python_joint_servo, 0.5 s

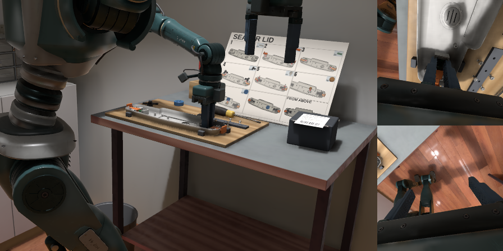R joints -11 119 22 120 -61 84 -143, 347 -332 289, 0 0 -100, 0 -100 0, 110. L joints 82 12 -104 88 -97 74 13, 430 -5 33, 0 0 -100, 91 41 0, 15. Torso joints 396. Base. Camera -222 -956 384, 50 81 -30, 86 -51 4
right.servo_j([-0.185, 2.073, 0.378, 2.099, -1.064, 1.458, -2.500])
right.gripper.move(0.110)
left.servo_j([1.439, 0.204, -1.821, 1.543, -1.699, 1.294, 0.222])
left.gripper.move(0.015)
torso.move(0.396)
base.move(0.000, 0.000, 0.000)

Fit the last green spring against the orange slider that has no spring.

left.servo_j([1.458, 0.209, -1.809, 1.558, -1.686, 1.311, 0.225])
left.gripper.move(0.009)
